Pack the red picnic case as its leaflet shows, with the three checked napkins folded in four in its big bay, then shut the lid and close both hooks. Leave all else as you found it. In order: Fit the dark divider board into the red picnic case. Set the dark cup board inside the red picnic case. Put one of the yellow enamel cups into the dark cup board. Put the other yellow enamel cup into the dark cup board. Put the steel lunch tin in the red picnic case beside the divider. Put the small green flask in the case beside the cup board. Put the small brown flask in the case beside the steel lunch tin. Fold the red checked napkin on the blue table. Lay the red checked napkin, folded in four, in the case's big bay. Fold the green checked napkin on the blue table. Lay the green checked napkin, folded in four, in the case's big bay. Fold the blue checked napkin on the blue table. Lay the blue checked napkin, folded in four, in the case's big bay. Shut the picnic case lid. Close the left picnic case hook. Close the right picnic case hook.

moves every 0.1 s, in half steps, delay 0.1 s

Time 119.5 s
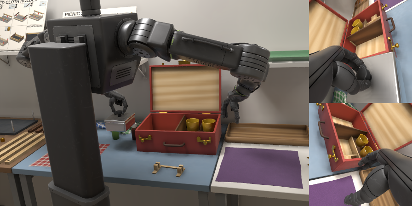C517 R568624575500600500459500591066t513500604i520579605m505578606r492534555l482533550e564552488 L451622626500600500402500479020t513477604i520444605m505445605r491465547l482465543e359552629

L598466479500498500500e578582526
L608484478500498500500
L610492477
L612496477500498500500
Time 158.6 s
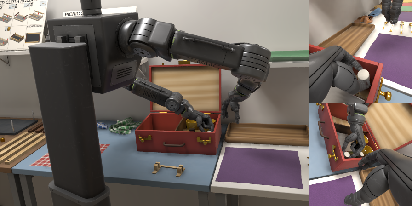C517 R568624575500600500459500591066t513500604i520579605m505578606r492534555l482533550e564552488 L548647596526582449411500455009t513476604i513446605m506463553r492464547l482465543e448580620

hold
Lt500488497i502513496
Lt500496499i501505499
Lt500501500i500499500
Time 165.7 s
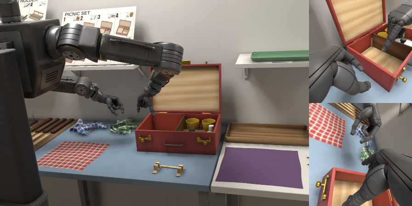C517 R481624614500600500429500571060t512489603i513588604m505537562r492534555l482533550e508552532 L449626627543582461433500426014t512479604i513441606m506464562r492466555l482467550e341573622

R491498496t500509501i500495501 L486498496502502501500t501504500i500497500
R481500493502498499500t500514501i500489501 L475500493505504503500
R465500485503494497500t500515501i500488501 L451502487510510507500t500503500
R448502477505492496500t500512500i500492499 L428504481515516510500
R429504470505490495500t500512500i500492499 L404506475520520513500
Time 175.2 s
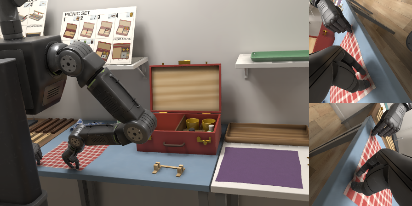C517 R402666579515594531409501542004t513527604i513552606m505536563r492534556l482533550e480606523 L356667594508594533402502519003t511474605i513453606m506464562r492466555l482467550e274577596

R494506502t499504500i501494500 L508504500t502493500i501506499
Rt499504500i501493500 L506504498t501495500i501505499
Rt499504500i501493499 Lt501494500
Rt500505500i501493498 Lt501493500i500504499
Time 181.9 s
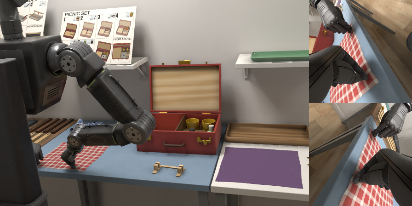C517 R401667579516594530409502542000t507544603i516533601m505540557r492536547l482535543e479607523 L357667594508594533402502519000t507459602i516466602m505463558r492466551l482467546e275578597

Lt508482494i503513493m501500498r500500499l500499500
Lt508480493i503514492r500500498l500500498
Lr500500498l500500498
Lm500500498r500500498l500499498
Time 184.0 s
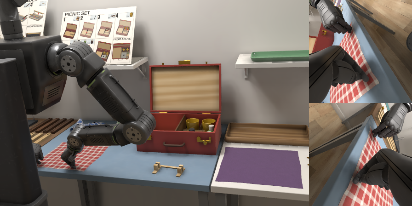C517 R401667579516594530409502542000t507544603i516532601m505540557r492536547l482535543e479607523 L357667594508594533402502519000t507456602i516471600m505462557r492465550l482466545e275578597

Lt506507502i498487506r500499498l500499499
Lt506507501m500503500r500500502l500500502
Lt506500499i500498501m500503502r500500504l500501503
Lt507489497i502506497m500502502r500501503
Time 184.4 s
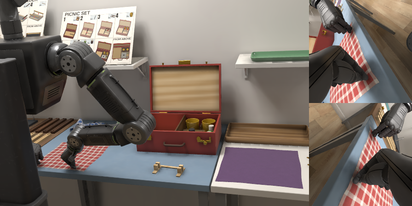C517 R401667579516594530409502542000t507544603i516532601m505540557r492536547l482535543e479607523 L357667594508594533402502519000t507459602i516466602m505462557r492465550l482466545e275578597

Lt508482493i503513492m500500499r500500499l501500500
Lt508481493i503513492m500500498l501499498
Lm500500498r500500498
Lt508482493m500500498r500500498l500500498
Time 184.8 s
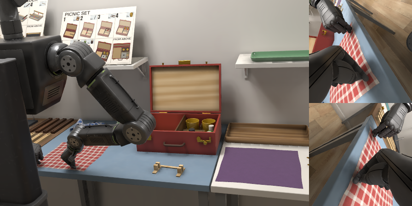C517 R401667579516594530409502542000t507544603i516532601m505540557r492536547l482535543e479607523 L357667594508594533402502519000t507457602i516470600m505462557r492465550l482466545e275578597

Lt505506501i498487505r500499499l500500499
Lt506507501m500502500r500500502l500500502
Lt505507500i499489504m500503502r500501504l500501504
Lt507490497i502506498m500502502r500501503l500501503
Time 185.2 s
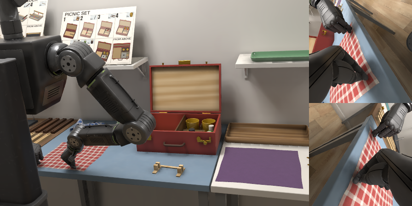C517 R401667579516594530409502542000t507544603i516532601m505540557r492536547l482535543e479607523 L357667594508594533402502519000t507459602i516466602m505462557r492465550l482466545e275578597

Lt507483494i503513493m500500499r500500499l500500499
Lt508482493i504513492m500500497
Lt508482493r500500498l501499498
Li503510494m500500498r500500498l501499498
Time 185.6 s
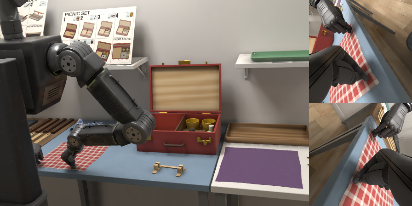C517 R401667579516594530409502542000t507544603i516532601m505540557r492536547l482535543e479607523 L357667594508594533402502519000t507456602i516470600m505462558r492466550l482466546e275578597

Li502510494m500500498r500500498
Lt506495497i500499501m500500498r500499498l500500498
Lt506508501i499488505m500501499r500499500l500500501
Lt506500500i500499501m500503501r500500503l500501503
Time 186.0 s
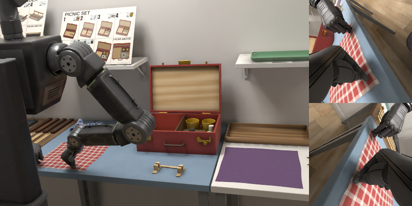C517 R401667579516594530409502542000t507544603i516532601m505540557r492536547l482535543e479607523 L357667594508594533402502519000t507457602i516467602m505461557r492465548l482466543e275578597

Lt506489497i501507496m500502501
Lt507481493i503514491m500501499r499500500l500499500
Lm500500498l500499498
R500498500t508516493i502489493 L500498500t508484494i502510494r500500498l500500499
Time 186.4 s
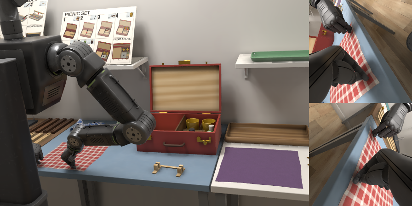C517 R401667579516594530409502542000t507544603i516532601m505540557r492536547l482535543e479607523 L357667594508594533402502519000t507456602i516470600m505462557r491465550l482466546e275578597

R500492500t507504498i500501499m500498501r500500501l501499502 L500492500t507497499i500497501m500501500r500500501l501501501
R501484504t506485502i498518504m500499502r500499504l501498506 L501482504t506515502i497480505m500500502r500502503l501502503
R504470507t506477502i497525504m500497505r500498504l500499504 L504470505t506523501i497472505m500502504r500501506
R505462509t506476503i497525505m500499503r500498506l500499503 L505462509t505523502i498474505l500501502
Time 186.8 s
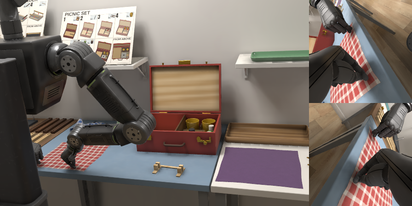C517 R401666579516594530409502542000t507542601i516535601m505539558r492536550l482533546e480606524 L357666595508594533402502519000t507459602i516465601m505462558r492467552l482467547e275577597

R504464507m500499503 L504464507i498481504m500501503
R502472506t501493500r500499504l500500501 L502472506l500500501
Rr500500502l500500501 Li499498500l500500501
Rm500499501l500500501 L500492500
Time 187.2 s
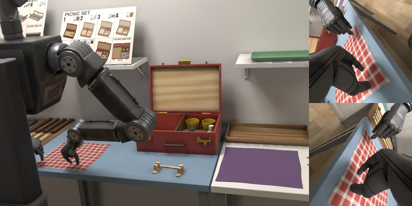C517 R401661581516594530409502542015t513520604i513558606m505537562r492534555l482533548e481605525 L358661596508594533402502519015t512480604i514441606m505463562r492466555l482468548e274574598

Rl500500501 Ll500500501
R501498498l501500501
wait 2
Rl500500501 Li499499500
Lt500505501i500493501m500500507
Lt500515502i502483502m499493524
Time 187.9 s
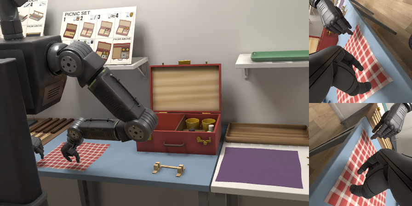C517 R402660581516594530409502542015t513520604i513559606m505536563r492534556l482533550e481605525 L358660596508594533402502519017t512481604i513440606m505463562r492466555l482468550e274573598

Lt500524500i505476499m499471539
Lt500524498i505479497m499452534
Li505488497m501459517
Lm502475503
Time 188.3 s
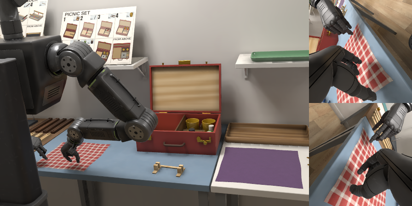C517 R402660581516594530409502542015t513520604i513559606m505536563r492534556l482533550e481605525 L358660596508594533402502519071t512506605i517415606m504428605r492466555l482468550e274573598

Lm501488500
hold
Lm500497500
Ri500501500
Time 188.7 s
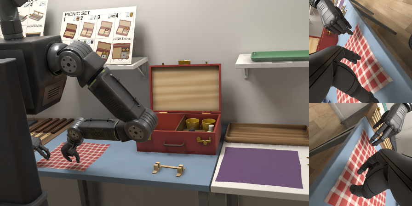C517 R402660581516594530409502542015t513520604i513559606m505536563r492534556l482533550e481605525 L358660596508594533402502519081t512510603i520411604m505410606r492466555l482468550e274573598

Rt500495501i500507501m500500506
Rt500484501i502517501m499508524
Rt500475500i504524500m499531539
Rt500476498i503521498m498550533
Rt500484498i505514498m501540517
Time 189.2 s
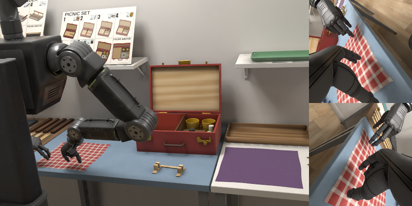C517 R402660581516594530409502542053t512501606i516580607m503553597r492534556l482533550e481605525 L358660596508594533402502519081t512510603i520411604m505410605r492466555l482468550e274573598

Rm502524502
Rm502510500
hold
hold
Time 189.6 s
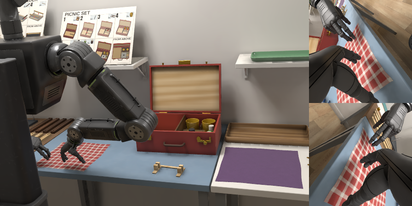C517 R402660581516594530409502542080t512490603i520589604m505588605r492534556l482533550e481605525 L358660596508594533402502519081t512510603i520411604m505410605r492466555l482468550e274573598

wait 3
R502498499501502502500t500506501i500494501m500496499 L500498500500498500500t500494501i500504501m500504500
R503498503499508502500m500495499 L501498504499492498500i500505501m500505500
R508498508497516505500m500495500 L503496510496484499500i500505501
R512496511495524505500 L504496513493476498500t500497501i500501500m500501500
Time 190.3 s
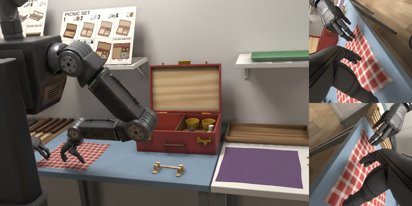C517 R402660581516594529410501544077t513495604i520584605m505585605r492534556l482533550e481605525 L358660596508594533401502517077t512505604i520416605m505414605r492466555l482468550e274574598

R517496516496532507500 L504494520491468498500t500491501i500504501m500503500r500500499l501499499
R520494519494538508500 L505494524491462498500t500501500i500501500m500502500r500499500l501499501
R521492523494542510500 L505492526489458499500r500500501
R521492523494544510500 L506492527489456497500t500505499r500500501l500500501e505508503
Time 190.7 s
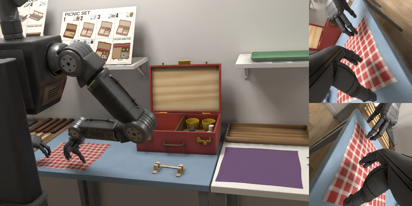C517 R405660584516596523420499560075t512496604i520583605m505583605r492534556l482533550e479606522 L358659600503596529400504497073t512503605i520418606m505417605r492466556l482467550e274575597

R521492523494546510500 L505492526489456497500
R523492523494546508500 L504492528489454497500
R523494523492546508500 L504492528489456497500
R523494523494544508500e481510493 L503492526489456497500
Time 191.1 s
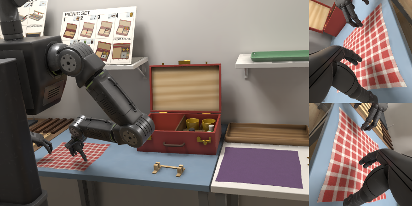C517 R408659587516597516435498576075t512496604i520583605m505583605r492534556l482533550e476609519 L359659604498597523403504476075t512505604i520417606m505417605r492466556l482467550e274576598

R523494523494544510500 L506494527489456497500
R523494523494544510500 L506494527489456499500
R524496524494546510500 L506496527489454499500
R522498525494546510500 L506498527489454497500
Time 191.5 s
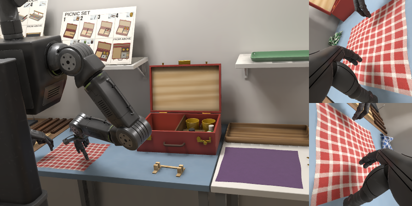C517 R411658591514599509455498589075t512496604i520583605m505583605r492534556l482533550e473610518 L359658608495599516411503454075t512505604i520417606m505417605r492466556l482467550e276578598

R522500525496546509500 L506500527491454496500
R522502525496544509500 L506502527492456494500
R522506525498544509500 L508504527492456494500
R522508525498544509500 L508508527492456494500
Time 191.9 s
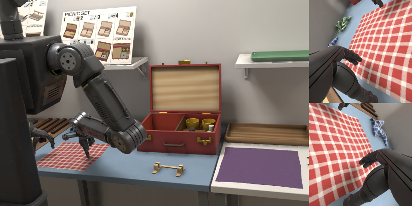C517 R414658595510599503477499597075t512496604i520583605m505583605r492534556l482533550e468613517 L360658613494599509425502434075t512505604i520417606m505417605r492466556l482467550e278581598

R522512525498546509500 L508512529494456493500e523524508
R522514527500546508500 L510514528496454493500
R520516528500546508500 L510516528496454493500
R520518528502544508500 L511518526496454493500
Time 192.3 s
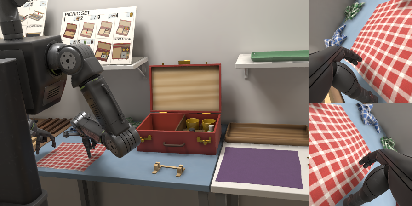C517 R418660599506600501502499600075t512496604i520583605m505583605r492534556l482533550e462616517 L361660617496600504443502418075t512505604i520417606m505417605r492466556l482467550e281585599

R520518526502542508500 L509518524496458493500
R517516522502538508500 L508516521498464494500
R513514517502530506500 L507512517498472494500
R510510512501520504500 L505508511499480496500
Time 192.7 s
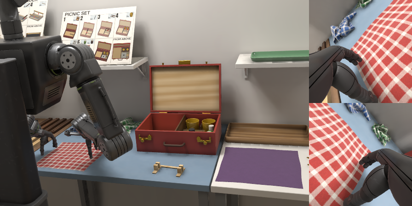C517 R420663603501600500524499597075t512496604i520583605m505583605r492534556l482533550e456618517 L363663621499600502463501407075t512505604i520417606m505417605r492466556l482467550e285589599

R506504507501512502500e493502506 L504504507499488498500
hold
hold
hold
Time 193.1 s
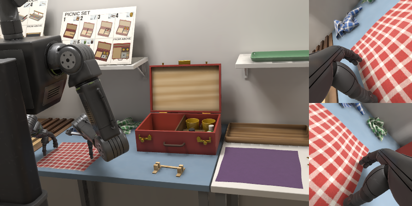C517 R421664605500600501530500595075t512496604i520583605m505583605r492534556l482533550e455618518 L363664622501600501469501405075t512505604i520417606m505417605r492466556l482467550e286590599

hold
R499500498
R499502498 L501502498
R499506498 L501504498
R499508498 L501508496
R498510499 L501510496
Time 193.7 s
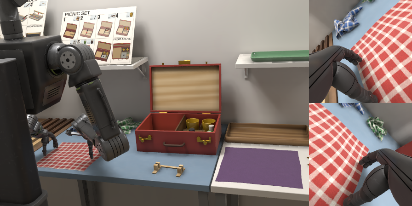C517 R421664605500600500530499595075t512496604i520583605m505583605r492534556l482533550e455618518 L364664622500600501469501405075t512505604i520417606m505417605r492466556l482467550e286591599

R498512499 L501512496498500501500
R497512497 L501512498
R499512496 L501512498
R499508498 L501508498
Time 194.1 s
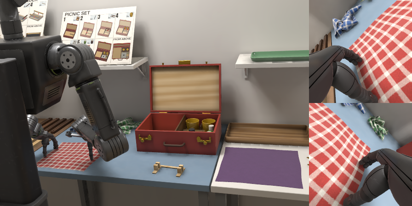C517 R421666605500600500530499595075t512496604i520583605m505583605r492534556l482533550e455618518 L364666622500600500469500405075t512505604i520417606m505417605r492466556l482467550e287591599

R499506498 L501506498
hold
hold
Rm500499500
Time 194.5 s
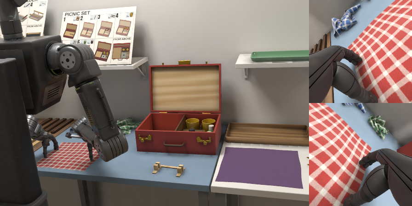C517 R421667605500600501530499595075t512496604i520583605m505584605r492534556l482533550e454618518 L364667622500600501469501405075t512505604i520417606m505417605r492466556l482467550e287592598

Lm501501500
hold
Rt501500501
Rt501504501i500496501m500496501 Lt501496501i500502500m501504501
Rt501510500i500491500m500490500 Lt500491501i500507500m500509501
Rt501511500i500488500m500487501 Lt500487500i500511500m500513501
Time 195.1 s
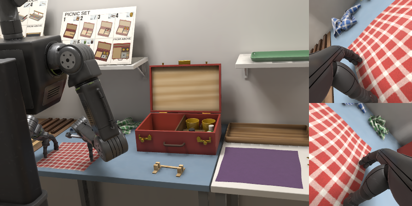C517 R421667605500600501530499595070t512497605i520579606m505581605r492534556l482533550e454618518 L364667622500600501469501405070t512502605i520420606m505419605r492466556l482467550e287592598

Rt500511500 Li500510500
Rt500504500 Lt500496500i500501500m500503500r500500499
Rt500505500i500498500 Lt501484499i500508500m500509499r500500498l500500498
Rt500505500i500497500m500498500 Lt502472495i499514498m500515497r500500497
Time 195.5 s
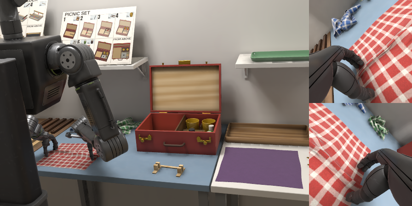C517 R421667605500600501530499595054t512505605i520570605m505572605r492534556l482533550e454618518 L364667622500600500469501405051t512493605i520429606m505428605r492466555l482467550e287592598

Rt501517499i500492500m500492499r500500498l500500498 Lt503470494i499516498m500516497l501500498
Rt502528495i499486498m500486497 Li499514497m500513497r500500498l501499498
Rt502528495i499486498m500486497r500500497l501500498 Lt500495499i500508499m500507500r500500498
Rt501515497i499490499m500490499l501501498 Lt499504502r500500498l500500498
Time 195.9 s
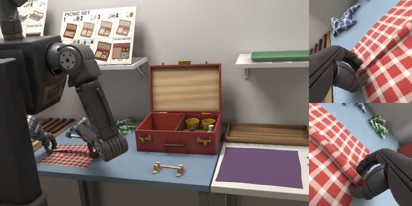C517 R420667605500600500530500595017t514529601i519557604m505559603r492534554l482533548e454619518 L364667622500600500469500405005t515464599i519447603m505446602r492466552l483466547e287592598

Rt500501500r500500498 Lt499507503i501500501m500501502r500500498l500500498
Rt500495502i501497500m500497501r500500498l500500498 Lt499507503r500500498
Rt499495502i501499501r500500498l500500498 Lt499505502i501499501r500500498l500500498
Rt499495502m500500501r500500498 Lt499505502i500499501m500500501r500499499l500499499
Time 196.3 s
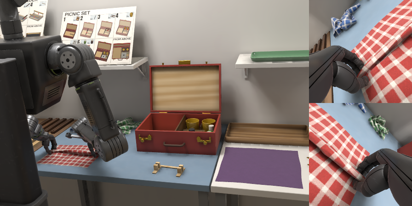C517 R421667605500600501530499595011t513529602i519552604m505554603r492534551l482533546e454618518 L364667622500600500469500405010t514470602i520447604m505447604r492466550l482466545e287592598

Rm500500501r500501498 Ll500500501
Rr500501499 Lr500499501
Rt500497501r500501501l500500501 Lt500504501r500500502l500501502
Lr500500503l500501502
Rt500500501i500499500m500499500r500500502l500500502 Lt500502500i500501500m500501500
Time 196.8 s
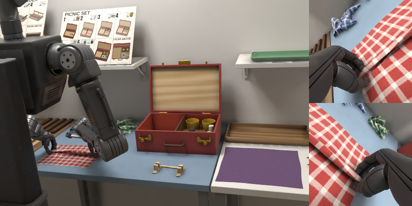C517 R421667605500600501530499595013t513526603i519552604m505553604r492535551l482534546e454618518 L364667622500600500469500405012t513472603i519447604m505447604r492466551l482467547e287592598

Rt501506498i500496499m500496499 Lt500495499i500504500m500504499
Rt501513496i499493498m500493498r500500499l500500499 Lt501488496i499507498m500507497r500500498l501499499
Rt502516494i499492497m500492497r500500498 Lt501485495i499508498m499507497l501499498
Ri499494499m500494498 Lt501488496i499507498m499506498
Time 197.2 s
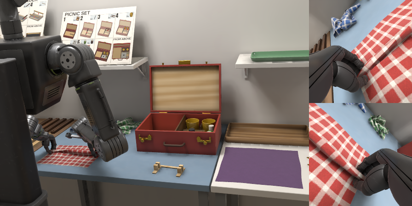C517 R421667605500600501530499595000t514535601i519547603m505548603r492535551l482534546e454618518 L364667622500600500469500405000t514465601i519452603m505453602r492465551l482466546e287592598

Ri499494499m500495499r500500498l501501498 Lr500500498l500500498
Rr500500498 Lt501490496i499506498m500505498r500500498
Rt501510497i499493498m500495499 Lt501489496i499507498m500506498r500500498l500500498
Rt501511496i499492497m500495498r499501498l500501499 Li499508498
Rm499494498 Lr499499499l500499499
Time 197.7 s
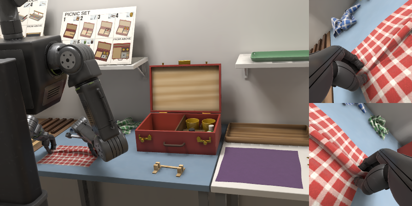C517 R421667605500600501530499595000t514536601i519546604m505546603r492535548l482535544e454618518 L364667622500600500469500405000t513465602i519452604m505454603r492466548l482466544e287592598

Rt501512495i499491497 L499502498t501487495i499509497m500507497
Rr500501499l500500499 Lr500499499
Rm500494497 Lm500507497r500499499
Rt501513495 Lt501486494
hold
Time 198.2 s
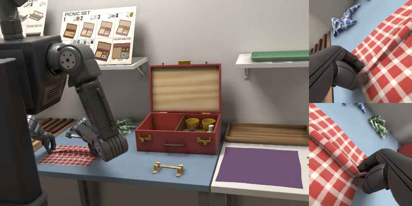C517 R421667605500600501530499595000t514536602i520545604m505544603r492536547l482535542e454618518 L364667622500600500469500405000t514465602i519452605m505454604r492464547l482465543e287592598

R499500498 L499498498m499507497
R499494498i498491497m500494497 L499492498502500499500i499510497
R499480498502500499500 L499478498
R501464498504500499500m500493497 L499464498506500498500m500507496
R501448498508500498500t501514494i497491496 L501448496508500498500t501485494m500508497e487480506
R503436495510500497500 L501436496510500497500i498510496
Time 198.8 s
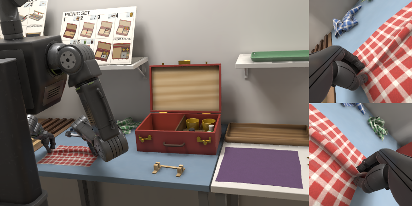C517 R421664605500600502530498595000t514536602i520544605m505544604r492536547l482535542e455618517 L364664622501600502469502405000t514465603i520453605m505455604r492464547l482465543e286590598

R507432494510500497500i497490496m499493496e490500480 L507430494510500497500
R514430492510500497500e481502470 L515430494510500497500t501484493i498511496m499508496
R524434489510500497500e476500461 L524434491510500497500
R534438486510500497500e479496456 L534438486510500497500t501483493
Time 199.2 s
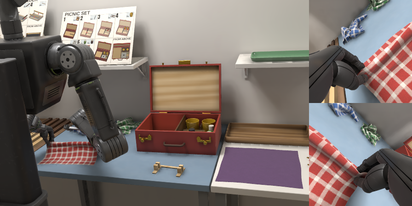C517 R422653604502600507530493595000t513536602i519545605m505544604r492536547l482535542e453618513 L365653622502600507469507405000t514466603i519453605m505455605r492464547l482465543e284588599

R543446484510500497500e487492454 L545444483510500497500
R550452480507500496500e502488456 L557450480509502495500e528562461
R556458478507500496500 L563456480507502496500m500509495e537610388
R558460477507500496500 L559460479508500498500e548636333
